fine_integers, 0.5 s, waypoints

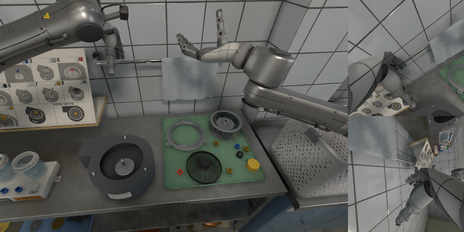R 666 -138 513, 81 26 52, 10 82 -57, 104, tips 9 -10 133, 25 112 135, 6 113 135, -11 113 131. L 664 132 418, 0 0 -100, -100 0 0, 104, tips 9 10 133, 25 -112 135, 6 -113 135, -11 -113 131. Base. Camera 138 -8 662, 72 -7 -69, -9 -100 0
66571,-13751,51312,-5103,8902,-3812,10370,875,-1001,13306,2484,11229,13490,647,11271,13533,-1135,11314,13132,66420,13168,41800,-22217,22210,40,10370,876,995,13308,2487,-11244,13485,649,-11258,13531,-1133,-11325,13128,0,0,0

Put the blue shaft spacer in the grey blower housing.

68143,-13702,41860,1546,19548,-633,10370,877,-993,13309,2491,11221,13493,655,11266,13535,-1140,11305,13136,66428,13158,41787,-22217,22215,51,10370,876,995,13308,2487,-11244,13485,649,-11258,13531,-1133,-11325,13128,-5,3,3
